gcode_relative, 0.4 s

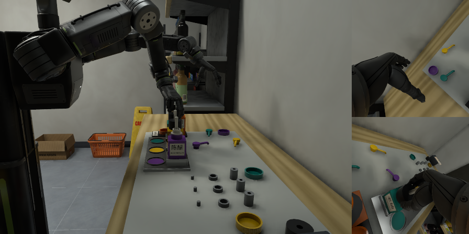R 479 -10 991, 0 0 -100, 37 -93 0, 41, tips 12 11 104, 20 64 105, 5 65 105, -8 36 47, -18 34 43. L 662 131 1092, 1 0 -100, -92 40 -1, 81, tips 13 10 103, 18 -89 104, 3 -90 105, -11 -90 102, -24 -88 86. Base. Camera 275 -942 1217, 21 95 -24, 98 -22 0

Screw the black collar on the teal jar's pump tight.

T1 G91 G1 X-0.9 Y0.3 Z-0.3 A0.1 B0.0 C-0.5 S41.1
T1 M100 (thumb) -1.8 -16.0 1.8
T1 M100 (index) 0.8 7.0 0.9
T1 M100 (middle) 0.1 7.2 1.4
